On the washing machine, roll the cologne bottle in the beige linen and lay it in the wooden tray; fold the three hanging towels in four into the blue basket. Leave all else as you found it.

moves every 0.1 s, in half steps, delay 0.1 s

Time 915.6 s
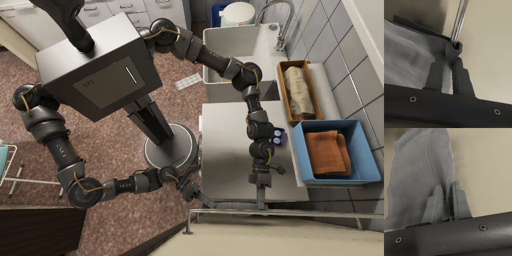C565 R500691252581516444500404473014e391649261 L543691250490526404500403474014e540658377

R498498510498500501497 L500496509500500500496e507490510
R497500508498500501496 L499498507500500500508
R500500509500500500508 L499496507500500500497
R500498509500500500497 L500496509
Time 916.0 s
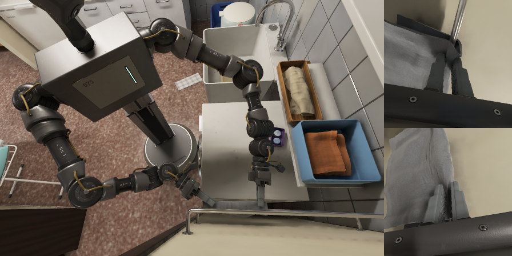C565 R499690253581515443500403474009e391648262 L543691252490526404500403474013e541657379

R500498509 L500496509
L499498507500500500496
R499500503500500500497 L499498503500500500508
L500500500500500500508
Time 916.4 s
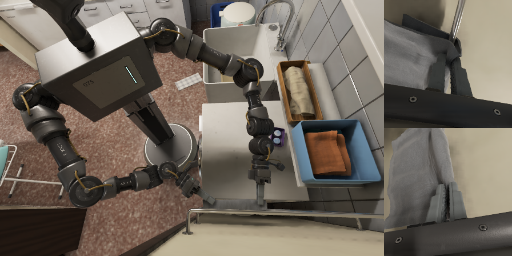C565 R500689255581515443500403474004e392648262 L543690253490526404500403474009e542656381

L500500500
L500498500500500500508
hold
R500498500500500500508
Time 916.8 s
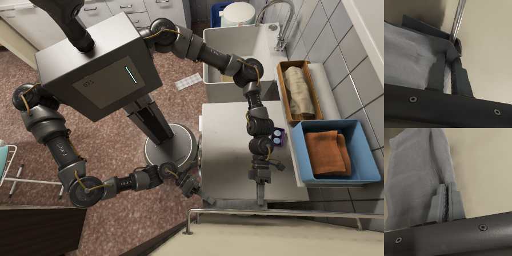C565 R499690255581515443500403474004e392648262 L543690253490526404500403474011e542656381

R500500500 L498500501
hold
R498500501500500500508
hold
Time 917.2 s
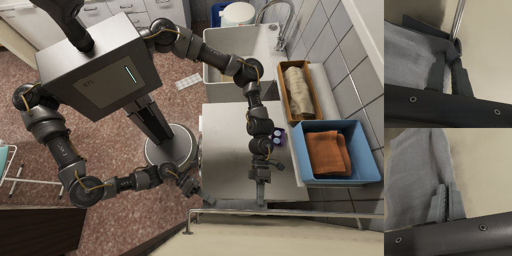C565 R500690255581515443500403474005e392649262 L543690253490526404500403474011e542656381

hold
hold
hold
hold
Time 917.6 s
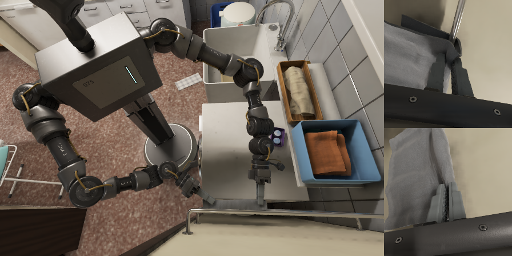C565 R499690255581515443500403474005e392648262 L543690253490526404500403474011e542656381

R500500500
hold
hold
hold
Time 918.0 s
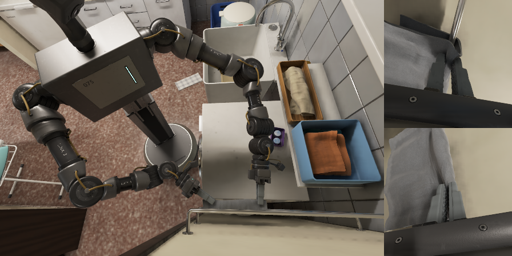C565 R499690255581515443500403474005e392648262 L543690253490526404500403474011e542656381

hold
hold
hold
hold
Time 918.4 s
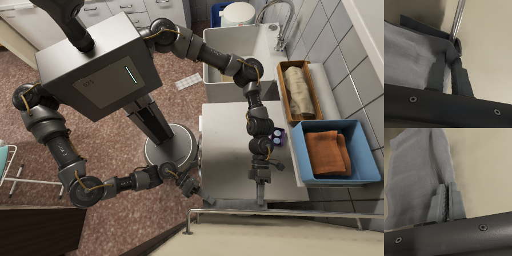C565 R500690255581515443500403474005e392648262 L543690253490526404500403474011e542656381

hold
hold
hold
hold
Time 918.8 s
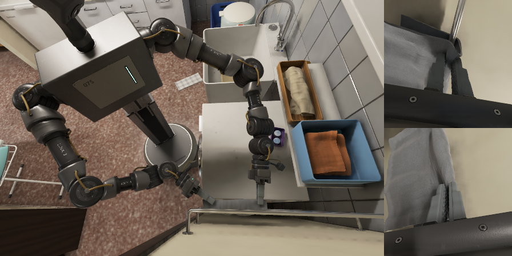C565 R500690255581515443500403474005e392648262 L543690253490526404500403474011e542656381

hold
hold
hold
hold
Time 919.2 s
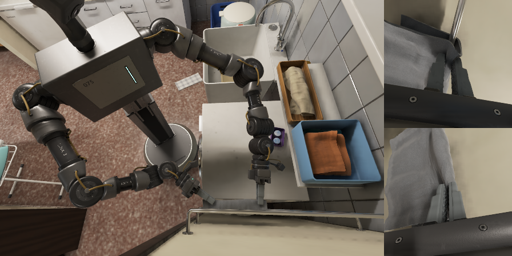C565 R500690255581515443500403474005e392648262 L543690253490526404500403474011e542656381

hold
hold
hold
hold
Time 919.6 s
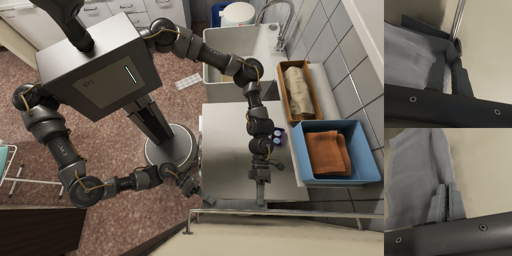C565 R500690255581515443500403474005e392648262 L543690253490526404500403474011e542656381

hold
hold
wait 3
R499494503 L499494503
R498488505502500499500 L500488504
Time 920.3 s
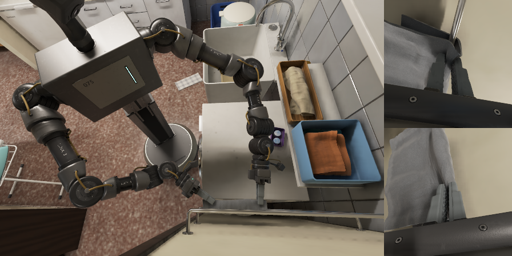C565 R500690255581515443500403474005e392648262 L543690253490526404500403474011e542656381

R500476509 L500476509502500499500
R500468513504500500500e500480491 L500468513504500500500
R499460518504500500500 L499458518504500500500
R499456518504500500500 L500456520504500500500
